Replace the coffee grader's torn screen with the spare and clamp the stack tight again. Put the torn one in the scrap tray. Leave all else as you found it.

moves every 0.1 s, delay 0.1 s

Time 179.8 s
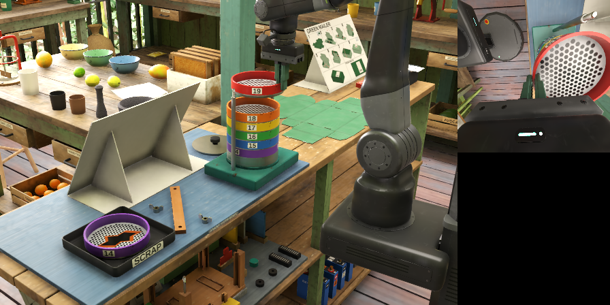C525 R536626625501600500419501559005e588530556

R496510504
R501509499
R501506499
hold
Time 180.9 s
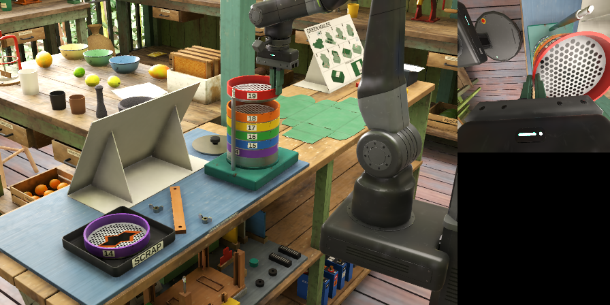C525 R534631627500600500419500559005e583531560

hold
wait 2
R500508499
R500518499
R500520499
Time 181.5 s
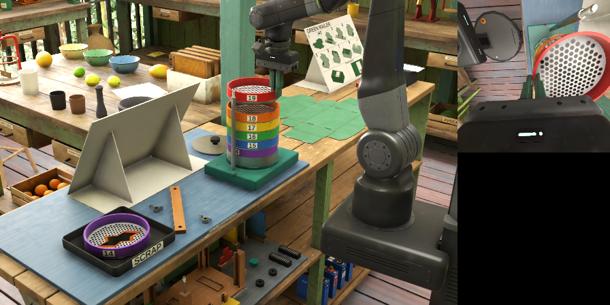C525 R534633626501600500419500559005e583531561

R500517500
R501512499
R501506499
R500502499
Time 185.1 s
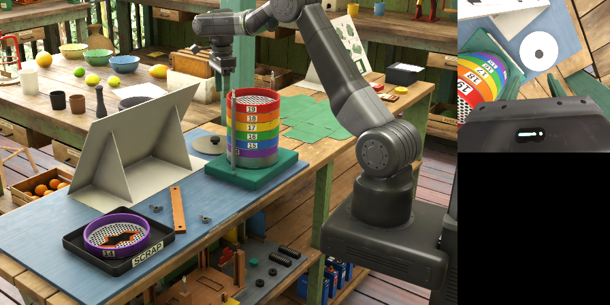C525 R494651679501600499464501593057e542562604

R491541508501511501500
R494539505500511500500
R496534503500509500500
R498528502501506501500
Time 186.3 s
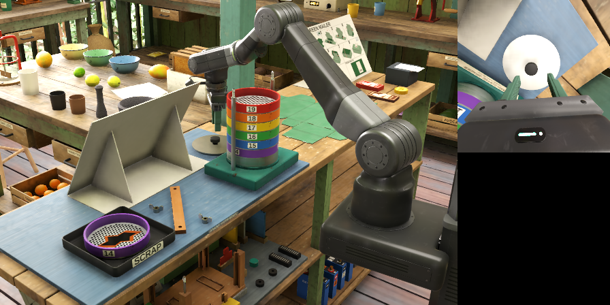C525 R489680683500600500484500599057e533578614

R499507498500500502500
R498514496500500503500
R498516496500500503500
R497516496500500504500
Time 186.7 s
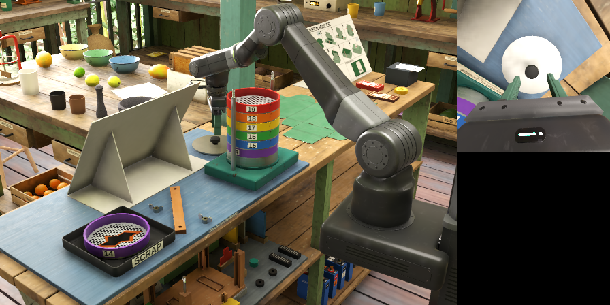C525 R489684683497600500484500599057e533578614

R498516496
R499515497
R499511497
R500506498
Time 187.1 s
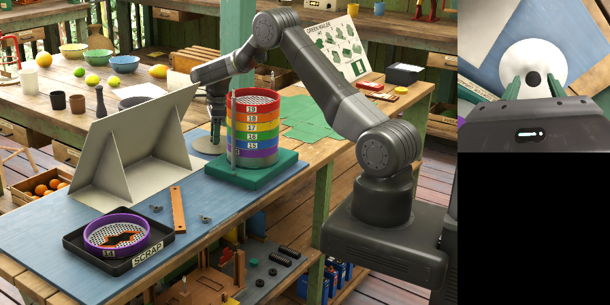C525 R488691682494600499484500599057e532581616

R501502499
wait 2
R500499499500500500460
R500499499500500500460
R500499499500500500460
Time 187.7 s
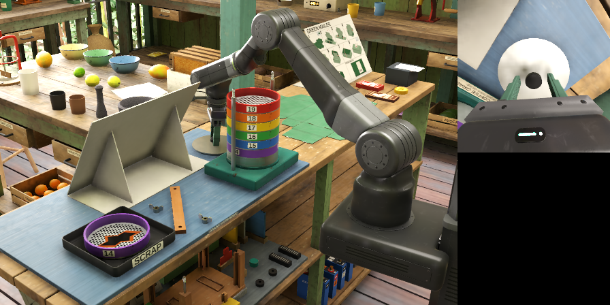C525 R488692682494600499484500599057e532582616

hold
R501499499500500500460
R501499499500500500490
R501499499500500500490
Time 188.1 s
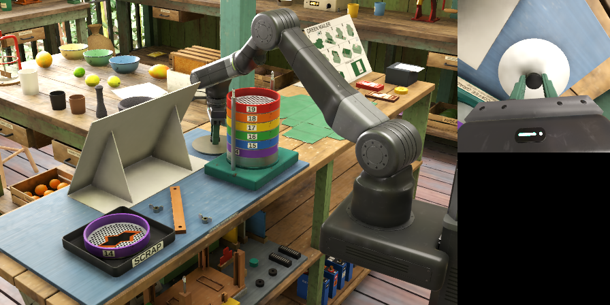C525 R487692682494600499484500599033e531582616

R500499499500500500490
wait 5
R501495499
R501491499
R501486499
R500482499
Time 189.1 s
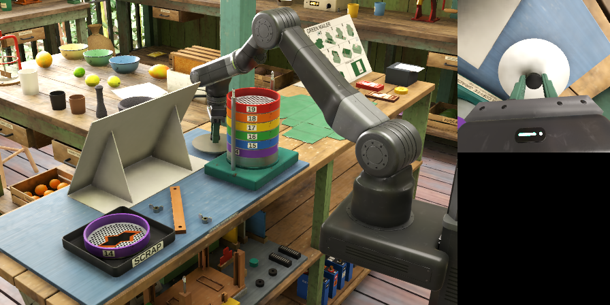C525 R488690682494600499484500599033e532581616

R501472501500498500500
R502462502500495500500
R502454503500492500500
R503449503500490500500
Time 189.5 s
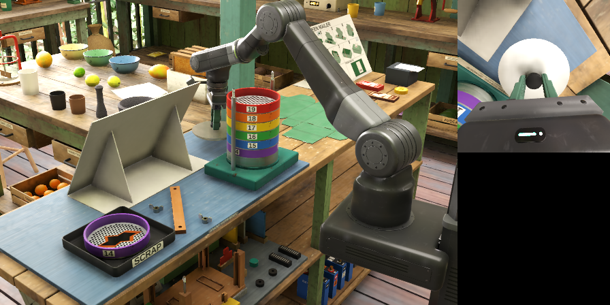C525 R488677683494600499479500598033e535576613

R504446502500489500500
R505445500500489500500
R506445496500489500500
R508445493500489500500
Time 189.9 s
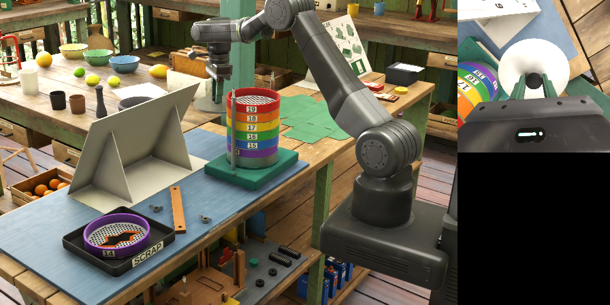C525 R490653683494600498463500593033e540568610

R511448487500489500500
R513451481500489500500
R516457473500488500500
R519463466500488500500
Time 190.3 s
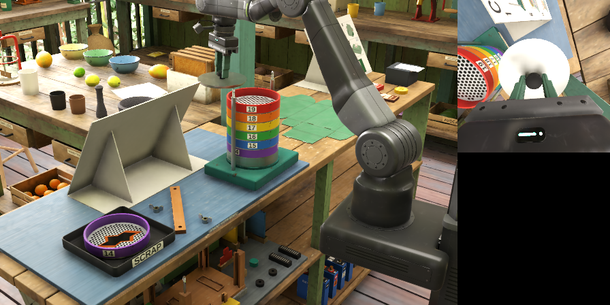C525 R495631677495600497447500585033e546558603

R521472459500489500500
R521480454500489500500
R522489452499489499500
R523495452499489499500
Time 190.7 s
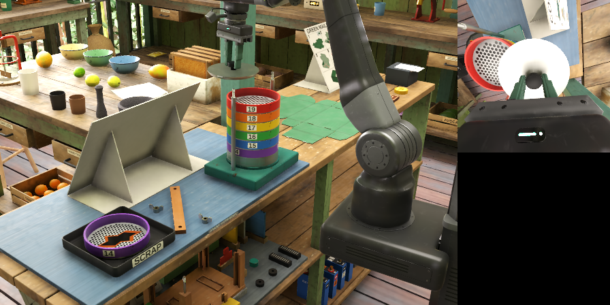C525 R504620659495600497433499574033e557545588

R523500456500489500500
R523504462500489500500
R521508471499491500500
R518510480499494500500
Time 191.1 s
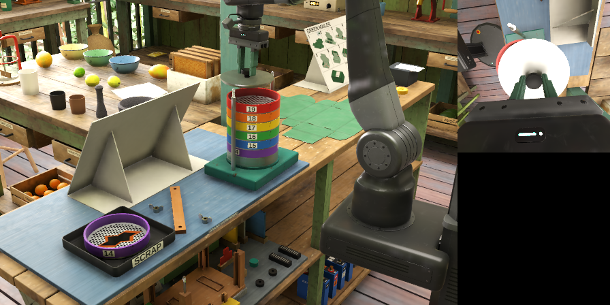C525 R514621641496600496421500562033e569536574

R511512489
R504512496
R501510499
R501506500
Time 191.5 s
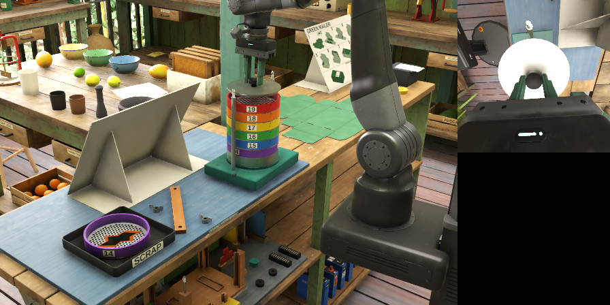C525 R518627637496600495419500559033e572535571

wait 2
R500499499
hold
R501500499
R501506499501499500500
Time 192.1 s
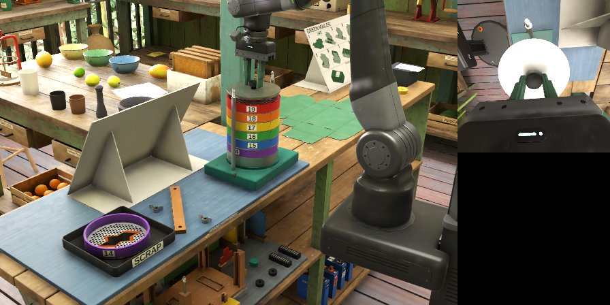C525 R518628637496600495419500559033e571535571

R500513499
R500511499
R501506499
hold
